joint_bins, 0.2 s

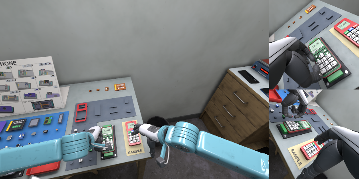R joints 51 25 -83 109 38 -51 33, 348 51 908, -11 14 -98, 57 82 6, 96, tips 15 -12 123, 21 106 124, 4 106 125. L joints 6 52 -49 133 3 -83 93, 310 227 872, -4 -18 -98, -89 -45 12, 5, tips 18 -33 107, 18 -61 108, 7 -44 74. Torso joints 397. Base. Camera 119 22 1456, 68 19 -71, 27 -96 0

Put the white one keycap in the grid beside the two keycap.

128 128 128 128 128 128 128 255 128 128 128 128 128 128 128 128 128 110 146 128 140 113 132 137 12 128 128 128 128 128 128 128 128 128 128 128 128 128
